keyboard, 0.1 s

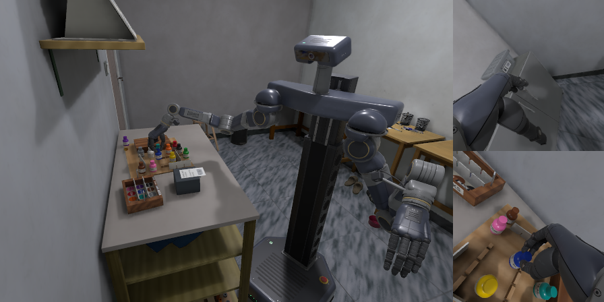R -361 595 1220, 0 100 0, -85 0 -52, 13, tips 15 33 124, 24 60 125, 6 61 125, -9 41 58, -21 40 53. L 443 508 453, -12 98 -16, 58 20 79, 96, tips 15 12 123, 21 -106 124, 4 -106 125, -13 -107 122, -28 -104 102. Base. Camera 680, 1 44 90, 100 -3 0

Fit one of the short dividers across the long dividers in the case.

R> a3 r1 e7 x12 thumb 0 1 -1
